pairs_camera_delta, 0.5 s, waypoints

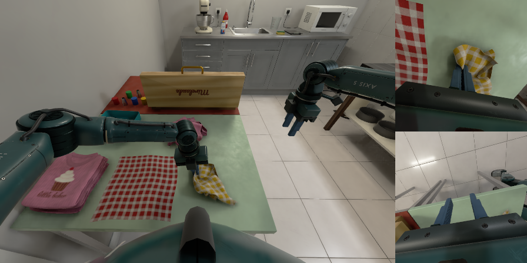R 340 -12 568, -1 74 67, -1 67 -74, 40. L -8 154 594, 14 72 68, 99 -9 -10, 3. Base. Head 0 43. Camera 1349, 0 -73 -68

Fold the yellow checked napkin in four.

R: position x=+0 y=+0 z=+0 | L: position x=+2 y=-72 z=-40 rotation rx=+0.5 ry=+1.7 rz=+12.5 grip=+27 | base forward=+0 left=+0 turn_left=+0.0
